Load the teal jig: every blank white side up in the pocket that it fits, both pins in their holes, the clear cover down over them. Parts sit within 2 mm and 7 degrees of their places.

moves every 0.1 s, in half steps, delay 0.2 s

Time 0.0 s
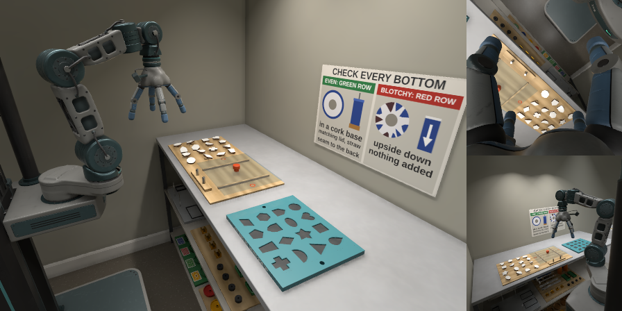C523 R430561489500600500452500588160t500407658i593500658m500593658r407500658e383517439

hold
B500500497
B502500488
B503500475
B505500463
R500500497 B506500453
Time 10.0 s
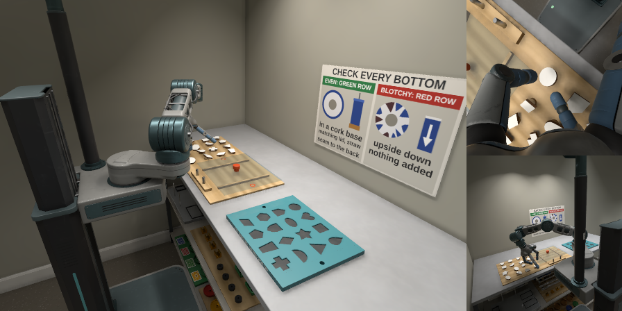C523 R444620549514590459471544585037t500472657i624500638m500528658r376500638e450549517

hold
hold
R502502496510502502500
R504506492519504505500
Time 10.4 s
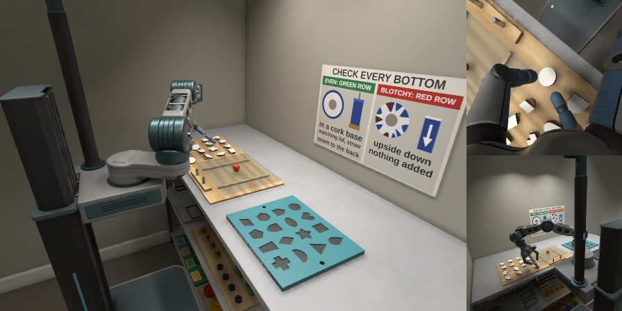C523 R444620550514590460471543586037t500472657i624500638m500528658r376500638e450549516

R506510485529506507500e501544428
R506512485536508510500
R503510482542508510500
R505510481542508510500
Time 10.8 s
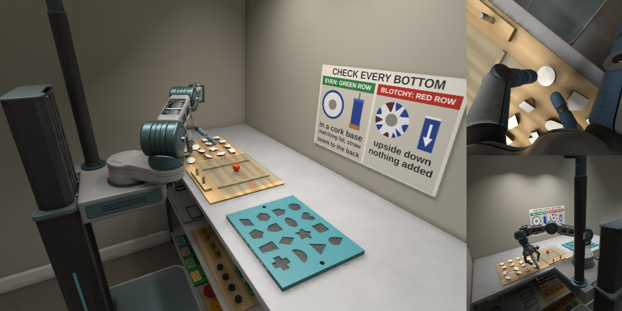C523 R445623547507598481474520594037t500472657i624500638m500528658r376500638e450557503

R506510485536508510500
R504506492521504507500
hold
hold
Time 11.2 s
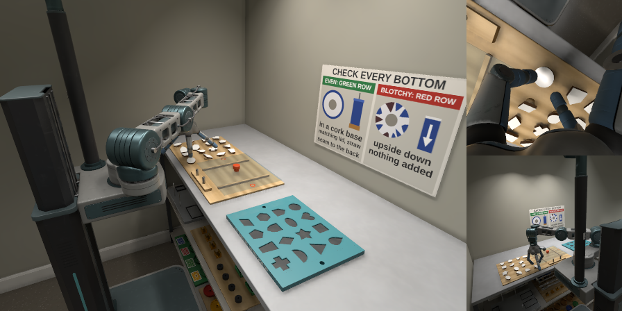C523 R445624545502600501477499597037t500472657i624500638m500528658r376500638e446569487

hold
hold
hold
R503500500
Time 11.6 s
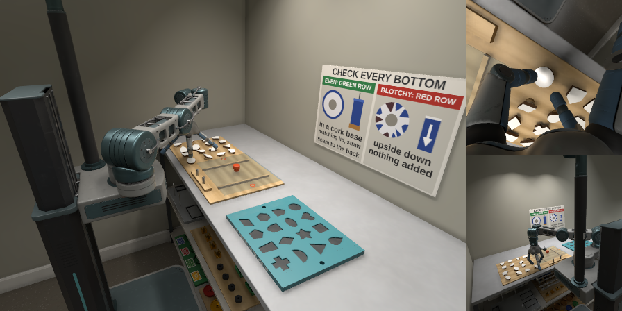C523 R445624546501600501477499597037t500472657i624500638m500528658r376500638e446569487

R503498500501498502500
R504498502502496503500
hold
hold
hold
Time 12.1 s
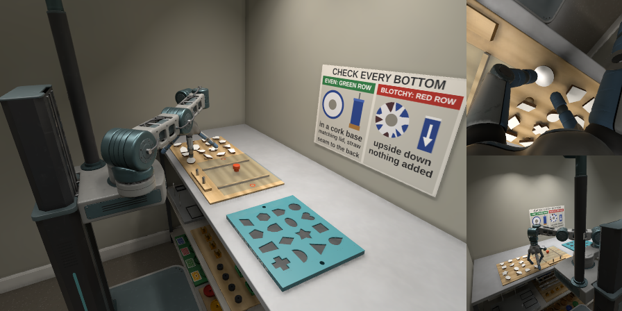C523 R446624546500600502475498597037t500472657i624500638m500528658r376500638e447569487

R500492500
R500480500
R500458500
R502440499e494440489
R500430497e489432483
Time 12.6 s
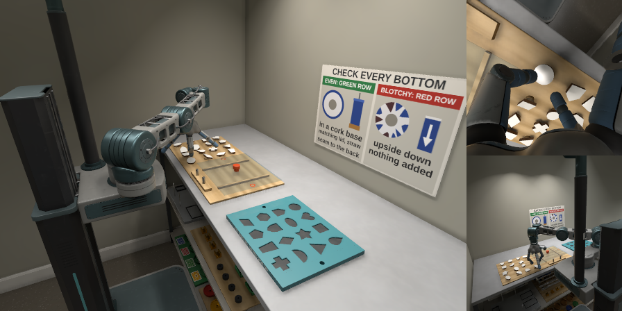C523 R446621546500600502475498597037t500472657i624500638m500528658r376500638e447564487

R499432498
R498450501
R501470502
hold
